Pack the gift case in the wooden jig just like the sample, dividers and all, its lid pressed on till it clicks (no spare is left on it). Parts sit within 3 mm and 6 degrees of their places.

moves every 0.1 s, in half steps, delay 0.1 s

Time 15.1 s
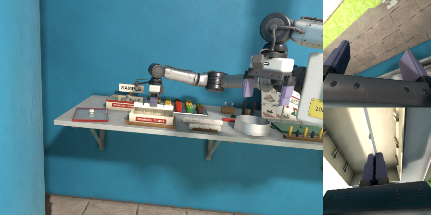C514 R495585585500600500505500600002e575548600 L571534423500600500435500576094e642498384

R499536496
R500540500
R500540500
R500538500
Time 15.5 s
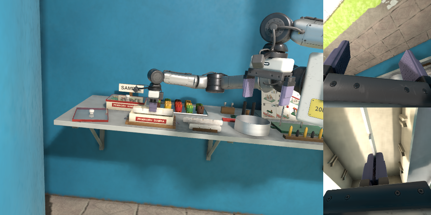C514 R494593585500600500505500600002e575550600 L571534423500600500435500576094e642498384

R500534500
R500520500
hold
hold
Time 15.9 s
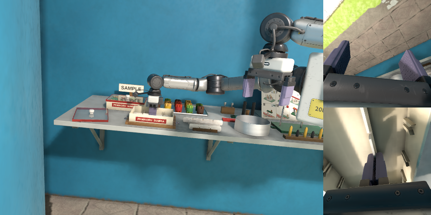C514 R494598585500600500505500600002e575552599 L571534423500600500435500576094e642498384

R500500500500500500528
hold
hold
hold
hold
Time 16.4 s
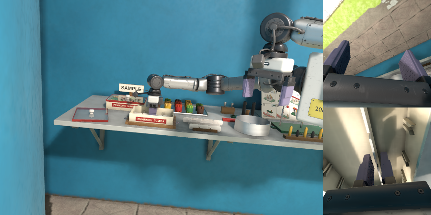C514 R494598585500600500505500600025e575552599 L571534423500600500435500576094e642498384

hold
R500498500
R500484500
R500464500
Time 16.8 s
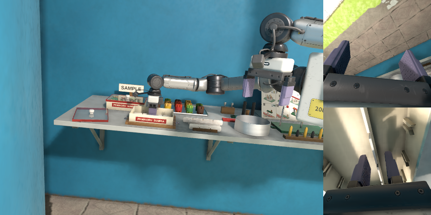C514 R495597585500600500505500600030e575552599 L571534423500600500435500576094e642499384

R500444500
R499432502
R500440500
R500458500
